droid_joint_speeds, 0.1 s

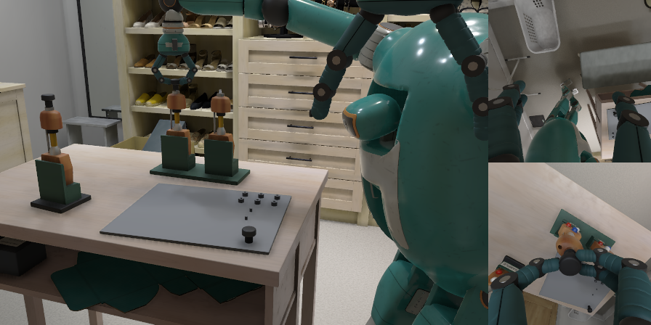R joints 109 73 -103 45 115 -91 165, 546 -526 269, 0 0 -100, -99 -12 0, 20, tips 0 -20 129, 12 16 130, -12 18 131. L joints 107 113 -67 111 -62 111 -7, 300 437 381, -1 0 -100, 82 -58 -1, 126, tips 0 75 145, 12 -74 147, -12 -74 147. Torso joints 474. Base. Camera 485 837 466, -10 -95 -31, -99 10 0

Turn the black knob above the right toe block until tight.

[-0.01, 0.00, 0.02, -0.01, -0.01, -0.01, -0.09, 0.96, 0.000, -0.050, 0.020, 0.000, 0.020, 0.010, 0.000, 0.040, 0.020, 0.00, 0.00, 0.00, 0.00, 0.00, 0.00, 0.00, 0.00, 0.000, 0.000, 0.000, 0.000, 0.000, 0.000, 0.000, 0.000, 0.000, 0.000, 0.000, 0.000, 0.00]
